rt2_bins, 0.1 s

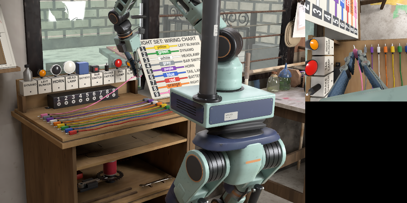R 588 52 149, 17 -38 -91, -92 -39 -1, 12. Camera -1146 883 530, 85 -45 -26, -46 -89 1

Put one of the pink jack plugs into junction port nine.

0 127 132 132 129 128 150 255
